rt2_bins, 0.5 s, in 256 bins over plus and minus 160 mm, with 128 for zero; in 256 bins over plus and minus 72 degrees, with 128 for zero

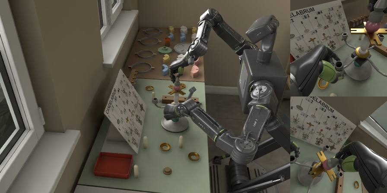R 450 39 286, 0 1 -100, 98 -19 0, 0, tips 15 57 118, 23 56 125, 5 39 118, -10 42 56, -22 42 51. L 444 175 162, -16 -50 -85, -95 32 0, 20, tips 15 -23 124, 15 -71 126, 6 -43 74, -10 -41 66, -21 -39 60. Base. Camera 418 1376 1106, 12 -81 -57, -99 -14 -2

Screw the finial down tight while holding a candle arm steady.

0 127 123 128 128 128 128 254 128 128 128 128 128 128 128 128 128 128 128 128 128 128 128 128 129 128 128 128 128 201 128 128 128 128 128 128 128 128 128 128 128 128 128 128 128 128 128 128
